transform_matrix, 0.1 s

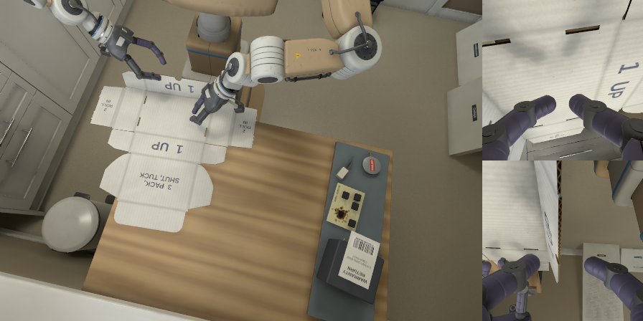R 291 -92 922, -3 67 -74, -100 -5 0, 39, tips 0 -28 146, 0 27 147. L 396 40 886, 19 -56 -81, 98 7 18, 11, tips 0 14 146, 0 -14 147. Base. Camera 703 215 1547, -28 -2 -96, -21 98 5
right matrix: 0.039 -0.999 -0.034 0.291 -0.743 -0.051 0.667 -0.092 -0.668 -0.001 -0.744 0.922; gripper: 0.039; thumb: 0.000 -0.028 0.146; index: 0.000 0.027 0.147
left matrix: 0.046 0.981 0.186 0.396 0.827 0.067 -0.558 0.040 -0.560 0.180 -0.809 0.886; gripper: 0.011; thumb: 0.000 0.014 0.146; index: 0.000 -0.014 0.147
base: 0.000 0.000 0.000

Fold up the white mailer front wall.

right matrix: 0.043 -0.998 -0.035 0.289 -0.742 -0.055 0.668 -0.089 -0.669 -0.003 -0.743 0.921; gripper: 0.040; thumb: 0.000 -0.029 0.146
left matrix: 0.046 0.981 0.187 0.396 0.828 0.067 -0.557 0.040 -0.560 0.181 -0.809 0.886; thumb: 0.000 0.013 0.146; index: 0.000 -0.013 0.147
